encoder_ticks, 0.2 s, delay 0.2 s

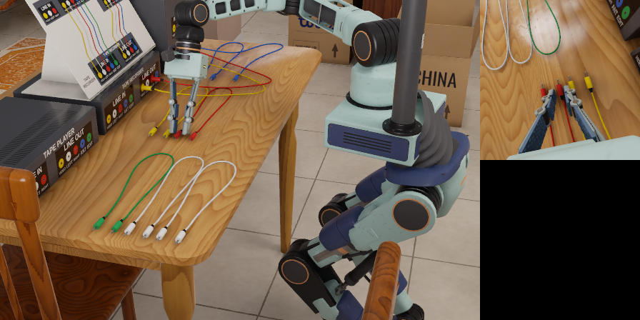R joints 36 85 94 109 -72 71 -31, 448 259 785, -9 41 -91, 98 21 0, 21. Torso joints 214. Base. Camera -494 1634 1571, 43 -77 -47, -88 -48 -1
2454,3019,3121,3287,1230,2855,1700,21,214,0,0,2048

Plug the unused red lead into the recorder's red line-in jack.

2454,3029,3121,3288,1221,2856,1700,11,212,0,0,2048
